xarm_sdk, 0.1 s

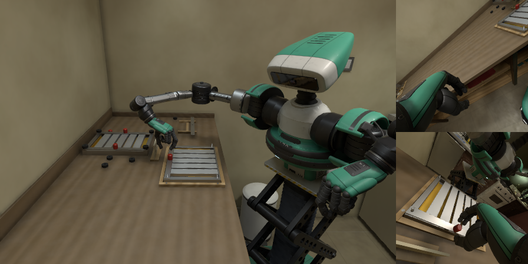R 429 -387 87, -2 6 -100, -76 64 6, 32, tips 15 23 124, 24 70 126, 6 70 126, -10 40 66, -22 39 60. L 327 310 194, -1 0 -100, -88 48 1, 16, tips 15 -31 125, 23 -61 126, 7 -62 126, -10 -40 66, -21 -39 59. Base. Camera 848 544 573, -49 -78 -38, -85 52 3
right.set_servo_cartesian([428.7, -386.6, 87.2, 176.7, 1.7, -130.1])
right.set_gripper_position(281)
right.move_thumb(14.6, 23.5, 124.4)
right.move_index(23.6, 70.0, 125.5)
right.move_middle(6.3, 70.4, 125.7)
right.move_ring(-9.8, 39.9, 65.9)
right.move_little(-21.6, 39.0, 59.6)
left.set_servo_cartesian([327.4, 310.1, 194.3, 179.5, -0.3, -118.5])
left.set_gripper_position(138)
left.move_thumb(15.5, -31.2, 124.8)
left.move_index(23.3, -61.5, 125.7)
left.move_middle(6.7, -62.0, 125.6)
left.move_ring(-10.0, -40.1, 65.8)
left.move_little(-21.5, -39.2, 59.1)
base.move(0.0, 0.0, 0.0)

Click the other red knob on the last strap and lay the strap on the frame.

right.set_servo_cartesian([445.8, -424.6, 116.1, 177.0, 1.8, -152.5])
right.move_thumb(14.8, 23.4, 124.4)
right.move_index(23.6, 70.0, 125.6)
right.move_middle(6.4, 70.9, 125.8)
right.move_ring(-9.8, 40.4, 66.1)
right.move_little(-21.4, 39.0, 59.7)
left.set_servo_cartesian([327.1, 309.9, 194.5, 179.5, -0.3, -118.5])
left.set_gripper_position(139)
left.move_thumb(15.3, -31.4, 125.0)
left.move_middle(6.7, -62.0, 125.7)
left.move_ring(-10.0, -40.0, 65.9)
left.move_little(-21.2, -39.2, 58.5)
base.move(0.0, -0.2, 0.0)
